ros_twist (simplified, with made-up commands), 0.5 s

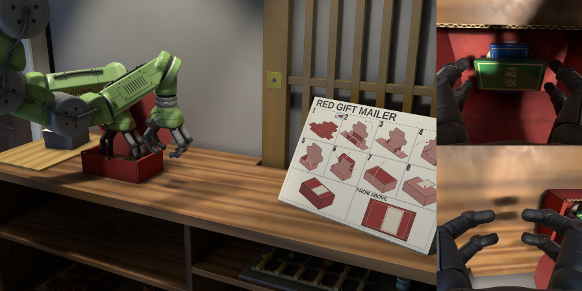R 463 -303 103, 7 7 -99, -4 100 7, 32, tips 18 -24 130, 18 23 130, -18 24 131, -18 -23 130. L 507 -101 50, 0 1 -100, 1 100 1, 111, tips 19 64 146, 18 -63 147, -18 -63 147, -18 64 146. Base. Camera -675 -1100 572, 83 46 -31, 48 -88 -2

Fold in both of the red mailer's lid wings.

right_twist: {linear: {x: 0.022, y: 0.035, z: 0.076}, angular: {x: 0.01, y: -0.04, z: 0.71}}
right_gripper: {position: 0.032}
right_thumb: {thumb_x: 0.000, thumb_y: 0.000, thumb_z: 0.000}
right_index: {index_x: 0.000, index_y: 0.000, index_z: 0.000}
right_middle: {middle_x: 0.000, middle_y: 0.000, middle_z: 0.000}
right_ring: {ring_x: 0.000, ring_y: 0.000, ring_z: 0.000}
left_twist: {linear: {x: -0.021, y: 0.070, z: 0.138}, angular: {x: -0.17, y: -0.18, z: -0.32}}
left_gripper: {position: 0.081}
left_thumb: {thumb_x: 0.000, thumb_y: -0.027, thumb_z: 0.000}
left_index: {index_x: 0.000, index_y: 0.035, index_z: -0.001}
left_middle: {middle_x: 0.000, middle_y: 0.035, middle_z: -0.001}
left_ring: {ring_x: 0.000, ring_y: -0.039, ring_z: 0.000}
cmd_vel: {linear: {x: 0.000, y: 0.000}, angular: {z: 0.000}}
